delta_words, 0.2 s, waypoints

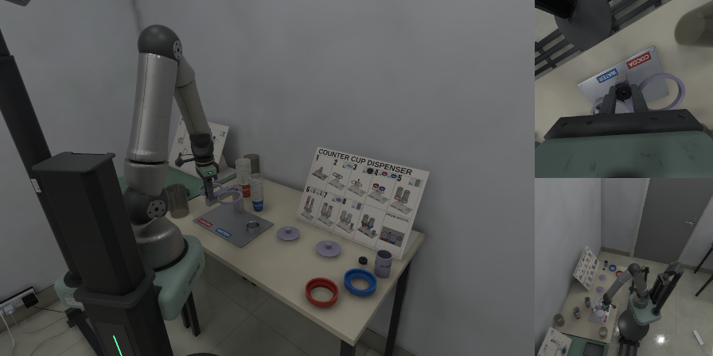R -244 542 1009, 0 100 -1, -46 0 89, 26. Base. Camera 700, -2 44 90, 100 5 0

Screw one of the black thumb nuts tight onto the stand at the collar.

R cw 27 close 26 B500500500
